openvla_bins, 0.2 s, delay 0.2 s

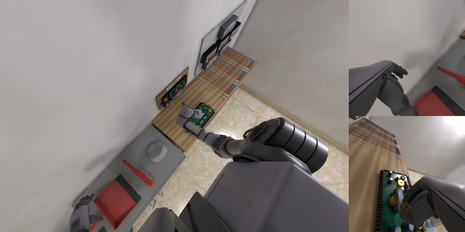R 173 1 970, -1 35 94, 97 -22 9, 17, tips 14 30 124, 22 61 125, 5 61 126, -12 42 56, -28 40 51. L -385 448 567, -9 37 92, 63 74 -24, 96, tips 15 12 123, 26 -105 124, 5 -106 125, -16 -106 122, -40 -102 103. Base. Camera 1805, 0 -36 -93

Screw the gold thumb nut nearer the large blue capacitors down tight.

128 129 128 127 151 187 5 128 128 128 128 128 128 128 128 128 128 128 128 128 128 128 128 128 128 128 128 128 255 128 128 128 128 128 128 128 128 128 128 128 128 128 128 128 128 128 128
